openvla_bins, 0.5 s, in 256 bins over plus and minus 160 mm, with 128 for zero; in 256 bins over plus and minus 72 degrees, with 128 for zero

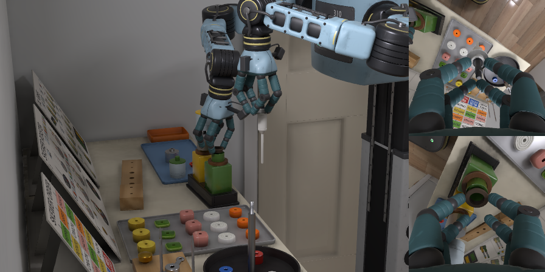R 21 20 1754, -13 90 41, -63 24 -74, 30, tips 19 -23 131, 19 23 131, -19 19 130, -19 -19 130. L 117 -63 1527, 2 95 30, 72 20 -67, 16, tips 18 17 130, 19 -15 130, -19 -8 128, -19 6 129. Base. Camera 1521, -2 -95 -30

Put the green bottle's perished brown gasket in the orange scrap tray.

127 75 112 128 128 128 35 128 128 128 128 128 128 128 128 128 128 128 128 128 128 128 128 128 128 3 128 128 128 128 128 128 128 128 128 128 128 128 128 128 128
